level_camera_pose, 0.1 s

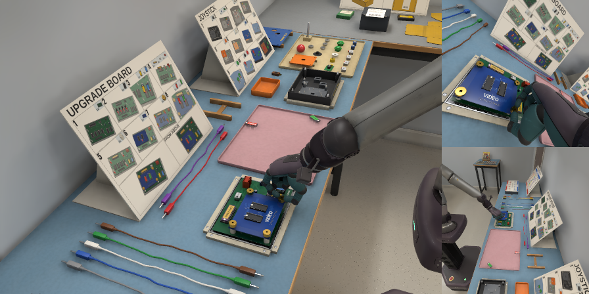R 123 662 729, 1 100 1, -80 0 59, 4, tips 18 33 106, 18 59 108, 7 45 62, -11 42 56, -22 42 51. Base. Camera 693, -2 57 82, 100 3 0
R531665432501600501420500559004t500500500i500500500m500500500r500500500l500500500 B500500500

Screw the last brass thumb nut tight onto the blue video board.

R531666432500600501465500594000t500504498i501493497l501499500
